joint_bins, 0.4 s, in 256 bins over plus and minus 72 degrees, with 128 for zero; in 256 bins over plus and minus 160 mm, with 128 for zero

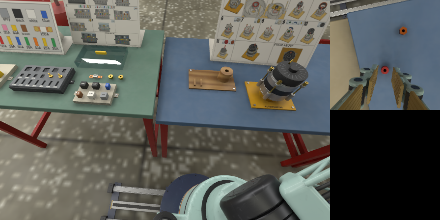R joints 60 54 67 0 59 -40, 519 -846 854, 0 1 -100, 34 94 1, 32. Torso joints 28. Base. Camera 49 215 1443, 53 3 -85, 7 -100 0

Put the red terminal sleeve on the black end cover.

128 128 128 128 127 128 46 128 128 128 128
